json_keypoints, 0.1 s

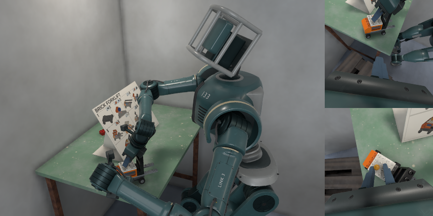R 438 51 108, 42 -17 -89, -36 -93 1, 25. L 416 265 157, -7 -64 -77, -100 10 0, 0. Base. Camera 225 983 802, 6 -90 -43, -100 -5 -3
{"right": {"points": [387.5, 70.6, 215.1, 446.4, 71.5, 108.2, 430.5, 29.7, 108.5]}, "left": {"points": [423.8, 341.8, 248.8, 406.1, 266.0, 156.9, 426.0, 264.0, 156.8]}, "base": [0.0, 0.0, 0.000]}

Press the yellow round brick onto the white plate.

{"right": {"points": [387.6, 70.5, 220.1, 446.4, 71.4, 113.2, 430.6, 29.6, 113.4]}, "left": {"points": [423.9, 341.7, 248.3, 406.1, 265.9, 156.4, 426.0, 263.9, 156.3]}, "base": [0.0, 0.1, 0.000]}
